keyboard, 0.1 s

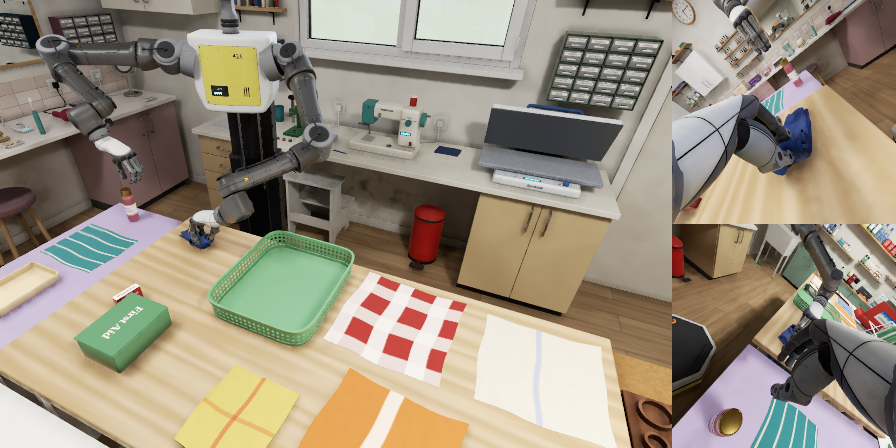R -714 626 1232, 1 100 0, 94 -1 -33, 37, tips 14 24 134, 25 77 135, 7 78 135, -11 78 131. L -432 771 1065, -28 96 8, 91 29 -29, 7, tips 16 -36 135, 26 -59 136, 7 -60 135, -11 -53 131. Base. Camera 1658, 1 55 83, 100 -2 0

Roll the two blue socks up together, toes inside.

L> a3 r8 w2 k1 e2 l3 x7 index 0 1 -1 middle -1 1 -1
